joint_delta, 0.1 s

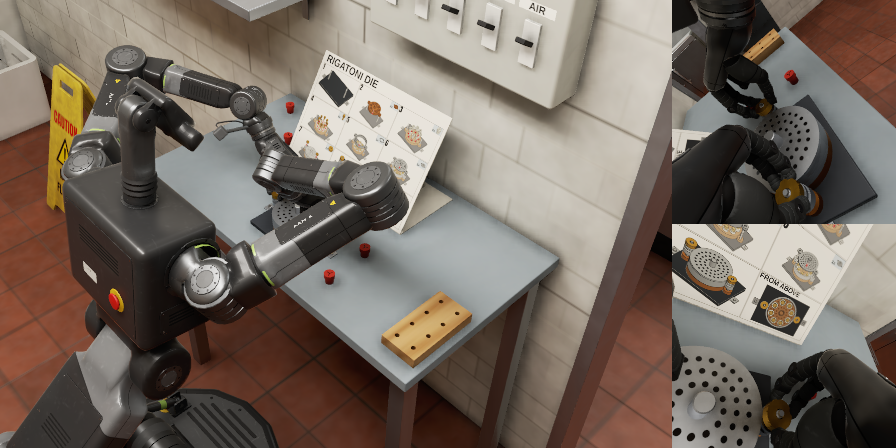R joints 126 24 -110 126 74 -89 124, 429 -78 74, 0 0 -100, 92 -38 0, 16, tips 10 31 123, 26 65 125, 2 60 123, -10 42 56, -22 42 51. L joints 115 45 -104 111 119 -51 -32, 431 76 75, -1 0 -100, -3 100 0, 17, tips 24 -31 124, 23 -64 125, 4 -63 124, -10 -42 56, -22 -42 51. Torso joints 186. Base. Camera -429 -1054 1245, 51 54 -67, 73 -68 0

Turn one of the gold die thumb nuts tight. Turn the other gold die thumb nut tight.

R500497501494502500498486t515539479i494478491m503487493r500500500l500500500 L498498501497502497493486t488461480i498522491m501517491r499499500l501501501 B500500500
